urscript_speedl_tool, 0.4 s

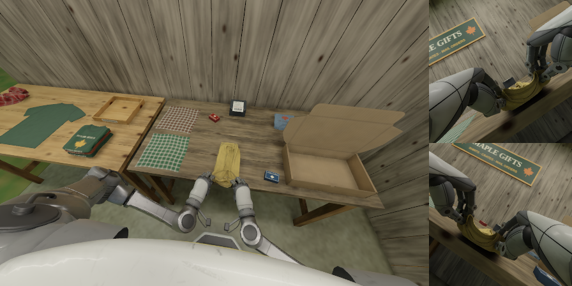R 99 689 281, -11 70 71, 0 -71 70, 0, tips 19 50 131, 29 61 135, 5 60 135, -11 56 132. L -16 688 304, 31 69 65, -21 72 -66, 0, tips 19 -51 131, 24 -64 137, 5 -59 134, -11 -55 132. Base. Head 9 52. Camera 734, 0 78 62, 100 0 0

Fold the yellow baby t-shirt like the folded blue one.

speedl(in_tool([-0.008, 0.067, -0.015, 0.53, 0.06, 0.05]), a=5) # right
rq_move(255) # right
set_thumb([0.003, 0.003, 0.000]) # right
set_index([-0.001, -0.003, -0.001]) # right
set_middle([0.000, 0.000, 0.000]) # right
set_ring([0.000, 0.000, 0.000]) # right
speedl(in_tool([-0.005, -0.063, -0.012, -0.58, 0.04, -0.04]), a=5) # left
rq_move(255) # left
set_thumb([0.000, 0.000, 0.000]) # left
set_index([0.000, 0.000, 0.000]) # left
set_middle([0.000, 0.000, 0.000]) # left
set_ring([0.000, 0.000, 0.000]) # left
set_base([0.000, 0.000, 0.000])
set_head([0.00, 0.00])
